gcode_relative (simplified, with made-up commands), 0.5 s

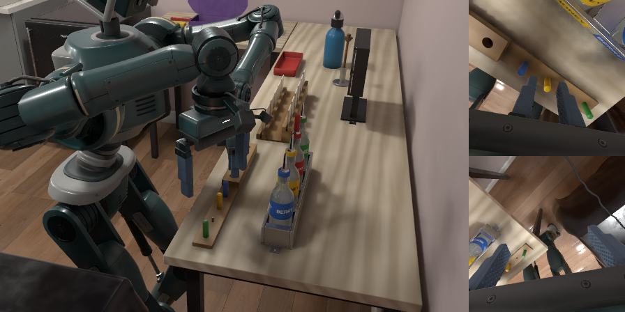R 402 -389 344, 0 0 -100, -50 -86 0, 110. L 336 -9 124, 0 0 -100, 41 -91 0, 29. Base. Camera 604 -1051 773, -22 84 -49, 97 26 2

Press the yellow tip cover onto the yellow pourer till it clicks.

T2 G91 G1 X-24.8 Y-22.5 Z-31.7
